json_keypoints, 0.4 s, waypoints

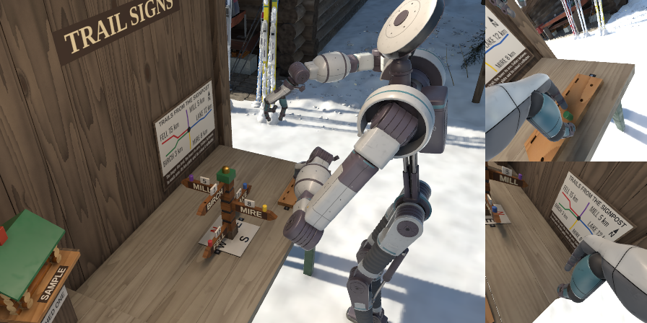R 631 -281 284, 1 0 -100, 86 50 1, 20, tips 22 29 153, 23 86 155, 9 54 93. L 408 -116 46, 1 0 -100, -87 49 0, 22, tips 21 -29 153, 22 -88 155, 9 -55 92. Base. Camera -112 1559 1347, 38 -74 -56, -90 -43 -3
{"right": {"points": [630.2, -281.5, 404.4, 613.4, -291.4, 284.3, 648.3, -271.1, 284.5], "thumb": [21.6, 29.4, 153.0], "index": [22.5, 86.1, 154.6], "middle": [9.0, 54.3, 93.0]}, "left": {"points": [407.0, -116.0, 165.6, 389.5, -105.5, 45.5, 426.0, -126.2, 45.8], "thumb": [21.5, -28.7, 153.0], "index": [22.4, -87.5, 154.6], "middle": [8.8, -54.5, 92.3]}, "base": [0.0, 0.0, 0.000]}

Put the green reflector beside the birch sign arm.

{"right": {"points": [630.3, -281.6, 404.5, 613.4, -291.5, 284.4, 648.5, -271.1, 284.6], "thumb": [21.6, 29.0, 153.3], "index": [22.6, 85.9, 154.6], "middle": [8.9, 54.4, 93.1]}, "left": {"points": [407.0, -115.6, 163.4, 391.8, -106.5, 43.4, 423.8, -124.5, 43.5], "thumb": [21.5, -32.7, 153.0], "index": [22.4, -83.5, 154.6], "middle": [8.8, -54.6, 92.3]}, "base": [0.0, 0.1, 0.000]}
